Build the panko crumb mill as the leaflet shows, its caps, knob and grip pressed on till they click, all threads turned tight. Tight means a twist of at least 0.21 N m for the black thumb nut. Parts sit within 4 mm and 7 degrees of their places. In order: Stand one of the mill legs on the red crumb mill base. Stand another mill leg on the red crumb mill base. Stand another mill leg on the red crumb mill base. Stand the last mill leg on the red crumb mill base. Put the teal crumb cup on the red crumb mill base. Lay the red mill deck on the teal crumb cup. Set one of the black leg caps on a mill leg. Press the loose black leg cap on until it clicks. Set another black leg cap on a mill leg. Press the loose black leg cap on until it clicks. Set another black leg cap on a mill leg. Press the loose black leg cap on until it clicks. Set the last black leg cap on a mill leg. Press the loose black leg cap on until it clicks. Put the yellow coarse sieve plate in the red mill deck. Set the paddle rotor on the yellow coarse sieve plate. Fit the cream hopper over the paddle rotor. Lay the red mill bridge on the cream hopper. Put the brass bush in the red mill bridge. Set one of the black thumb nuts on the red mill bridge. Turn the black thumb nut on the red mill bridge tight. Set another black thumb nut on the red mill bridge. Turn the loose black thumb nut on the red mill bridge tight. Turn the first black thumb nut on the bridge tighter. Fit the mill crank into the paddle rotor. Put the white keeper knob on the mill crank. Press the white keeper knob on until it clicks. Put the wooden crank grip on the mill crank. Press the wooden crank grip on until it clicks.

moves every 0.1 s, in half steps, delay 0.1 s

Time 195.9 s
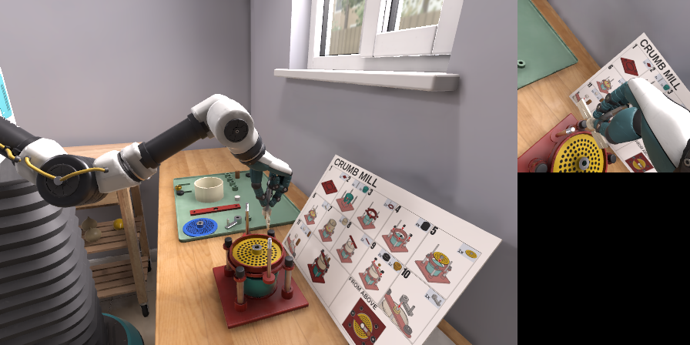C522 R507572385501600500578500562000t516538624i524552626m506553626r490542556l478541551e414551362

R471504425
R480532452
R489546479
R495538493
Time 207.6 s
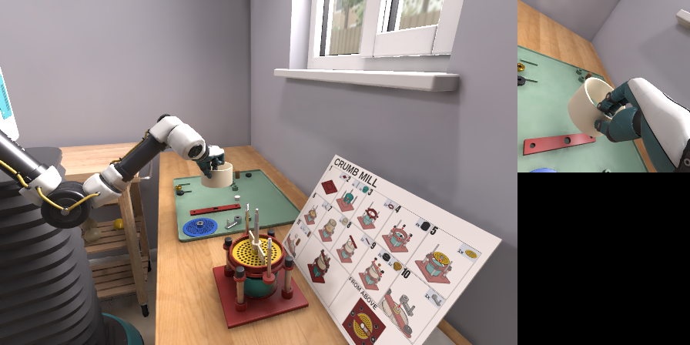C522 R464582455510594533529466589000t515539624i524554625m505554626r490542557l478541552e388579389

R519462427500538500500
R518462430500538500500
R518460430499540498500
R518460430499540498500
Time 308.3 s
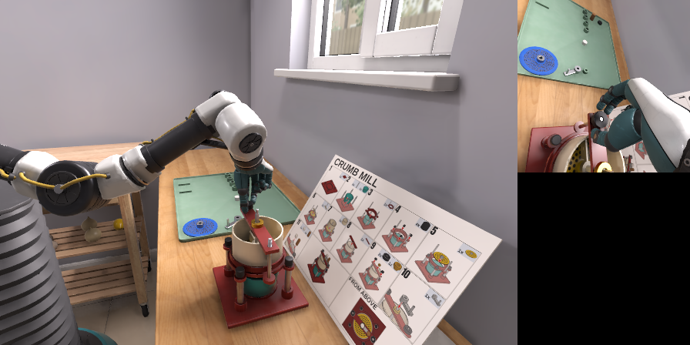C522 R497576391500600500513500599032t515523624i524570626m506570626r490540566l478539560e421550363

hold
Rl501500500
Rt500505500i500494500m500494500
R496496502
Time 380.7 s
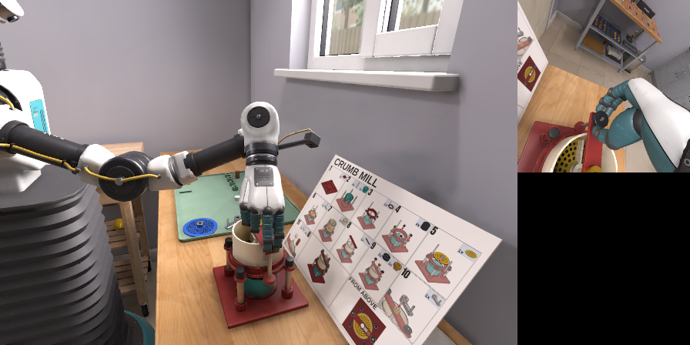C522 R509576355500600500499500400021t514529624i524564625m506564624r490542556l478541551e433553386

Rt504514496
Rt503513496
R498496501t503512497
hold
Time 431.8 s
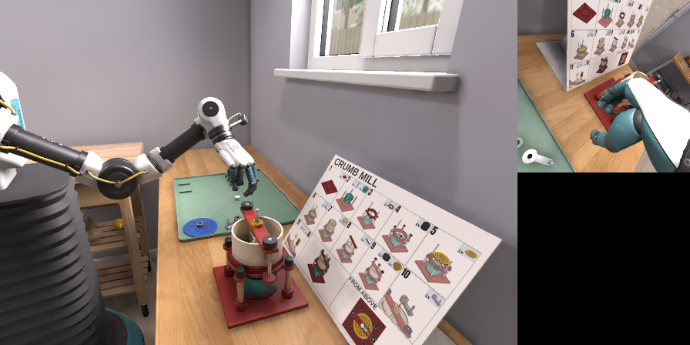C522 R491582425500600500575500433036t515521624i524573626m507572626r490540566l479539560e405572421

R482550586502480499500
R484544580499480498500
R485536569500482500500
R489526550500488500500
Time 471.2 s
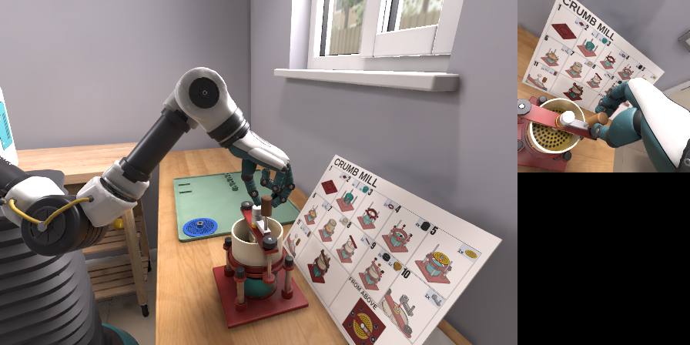C522 R507559363501600501599499515015t514532624i524562626m506562625r490543556l478542550e422562347

R496498500
R496502500
R497504499
R498506501
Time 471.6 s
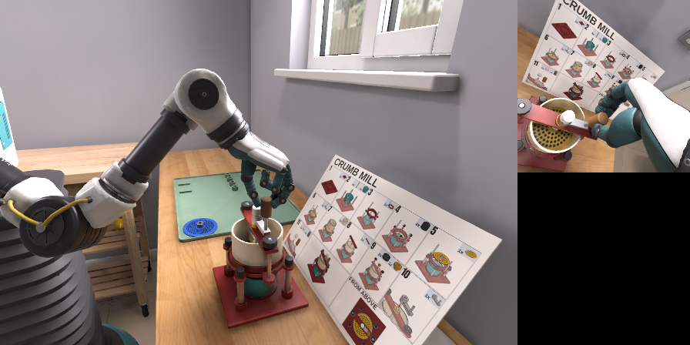C522 R507560363502600501599498515015t514532624i524562626m506562625r490543556l478542550e422563347

R496506502
R496508502
R496512502
R496516502
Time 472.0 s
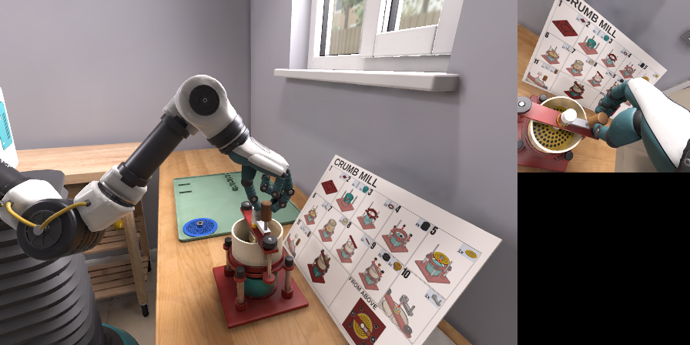C522 R507562363501600501599499515015t514532624i524562626m506562625r490543556l478542550e421564346

R496518502
R496518502
R496514502
R496508502
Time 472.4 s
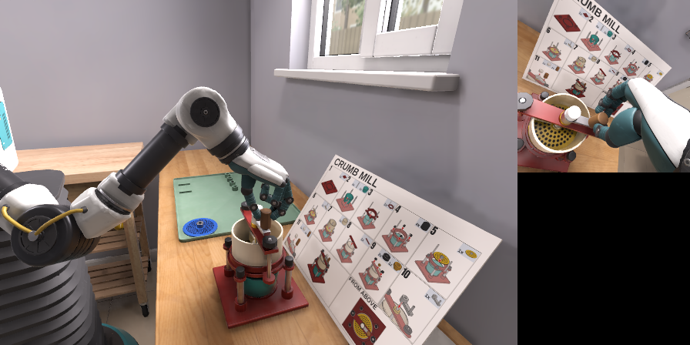C522 R506567363501600500599499515015t514532624i524561625m506562625r490543556l478542550e419566345

R498502501
hold
hold
hold
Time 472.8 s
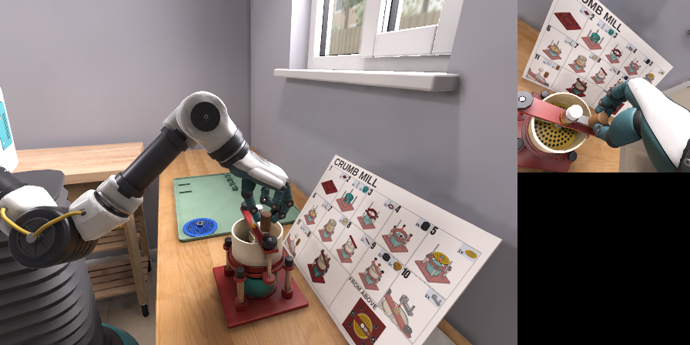C522 R507567363501600501599498515015t514532624i524561625m506562625r490543556l478542550e419566344

hold
hold
R496498502
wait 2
Rt501506499i500497499m500496499
R496494502t500502500i500499500m500499500
R496486502t500499500i500501500m500501500
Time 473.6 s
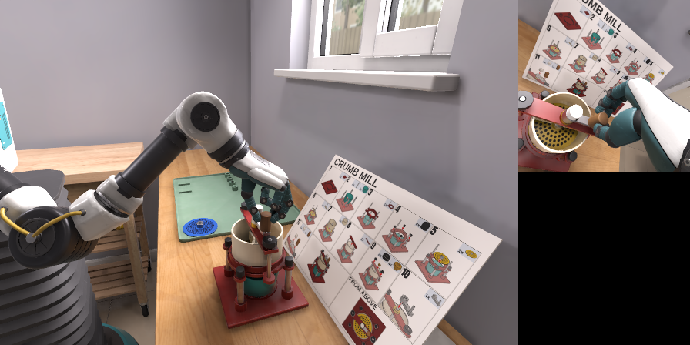C522 R506567363501600501599499515015t514532624i524561625m506563625r490543556l478542550e419566344

R496476502t500497500i500504500m500503500
R494468502497500497500m500503500
R495470504496500495500t500498500
R495480504498500494500i500502500r500498502l500499502
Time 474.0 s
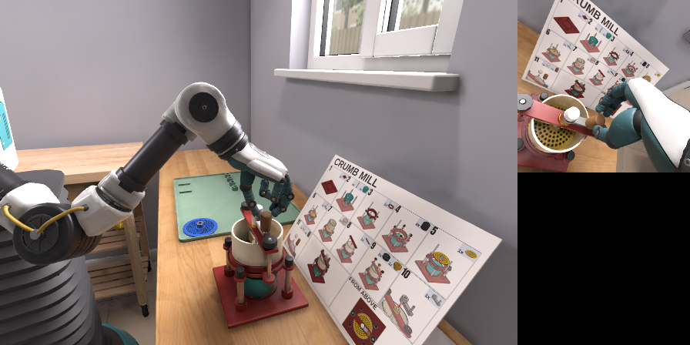C522 R506563363503600499599497515021t514529624i524565625m506566625r490543556l478542550e420565346

Rt501499500r500499503l500499503
Rt501499500r500498507l501498506
Rl500499503
Rr500499503
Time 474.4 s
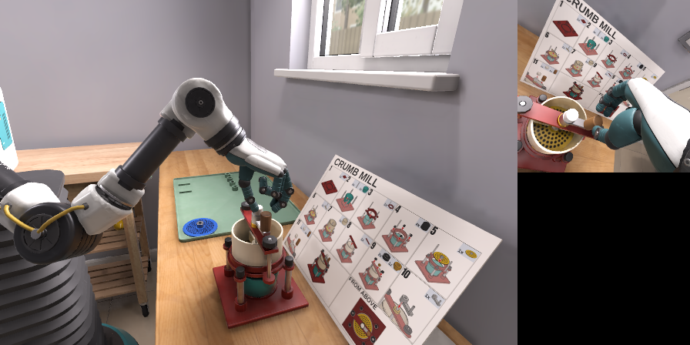C522 R506562363504600499599496515023t515528624i524566625m506566625r490541562l478540555e420565346

Rt500511500i497489500m498488500r500494503l502496503
hold
Ri498490500r500494503l502496503
Rr500497503l501498503
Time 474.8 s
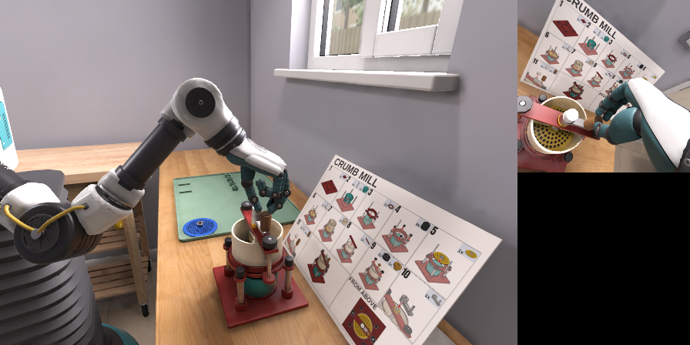C522 R506562363504600499599496515003t515538624i521556626m504555626r491535565l480536558e420565346

Ri500498500
hold
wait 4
R496500502
R498504501498500501500
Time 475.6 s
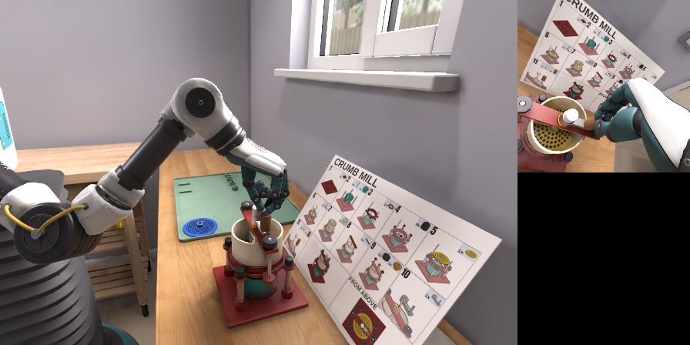C522 R506562363504600499599496515000t514539624i521554626m504554625r491533567l480535560e420565346

R498508501
R498512501
R496516502i499500499
R496522502i499501499
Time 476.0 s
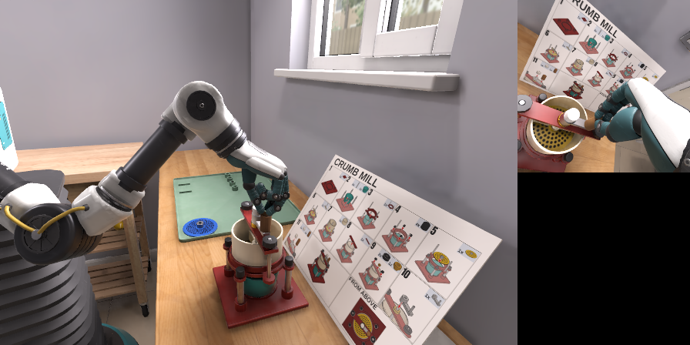C522 R506563363505600498599496515000t514539624i521553625m504554625r491533567l480535560e419566346

R496524500501500497500t501501500i499502500m500501500
R496524500502500490500t503501500i500502500
R494524502503500486500t505502500i501502501m500502500
R494522502502500488500t506501501i502501502m500501500
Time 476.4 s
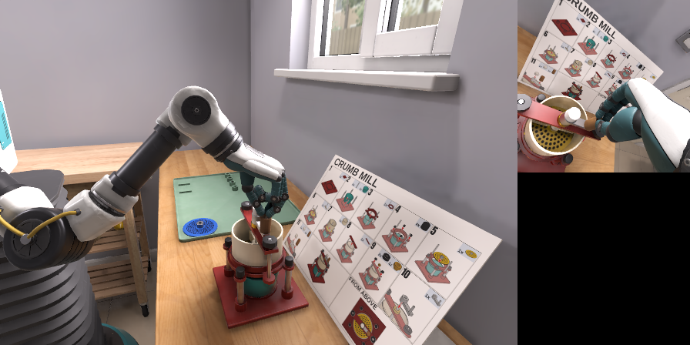C522 R506564363511599499598489515000t513540624i520555625m504555625r491533567l480535560e416568340

R500514504502500499500t507499501i502496500
R502502506500500511500t508496501i501493499m500499500
R505492507497500519500
R503482507497500519500t498498500i498499499
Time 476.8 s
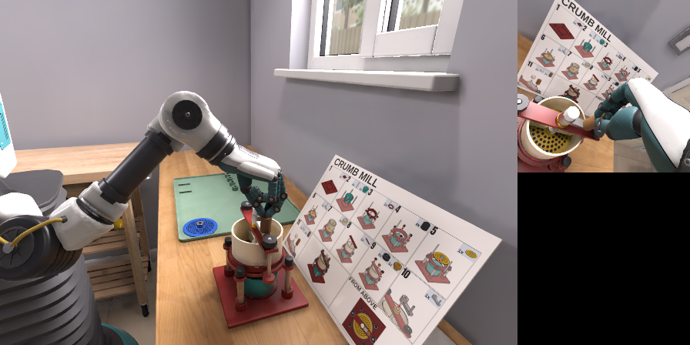C522 R506564363511599500598489515000t517540624i523554626m504555625r491533567l480535560e417567342

R499482507499500513500t493499500i496502499
Rt494501499i498503500
Rt499501500i500502501
hold
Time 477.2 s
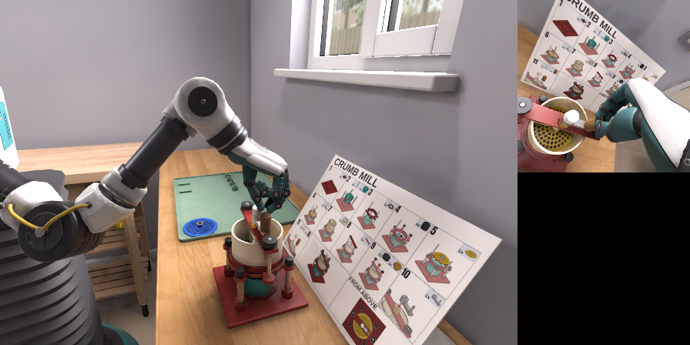C522 R506562364503600499599497515001t514539624i520554625m504554625r491533567l480535560e420565346

Ri501500500
R499492503t501488500i503511500m502512500r500505499l499503500
R497482503t500488500
R496476502
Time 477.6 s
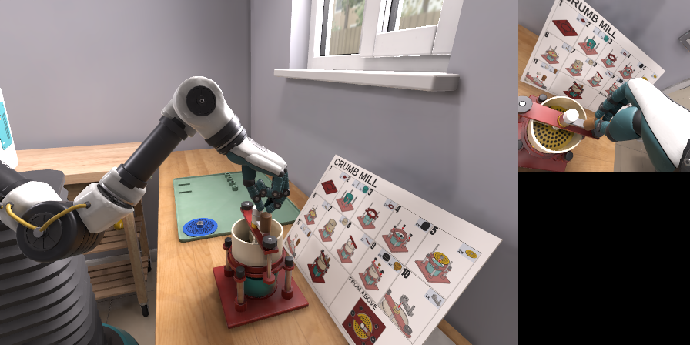C522 R506561363503600499599497515010t515534625i522559625m505560625r491536567l480536560e421564347

R496474500i501504500l500501500
R496474500r499502500l500501500
R496474502
R479468507
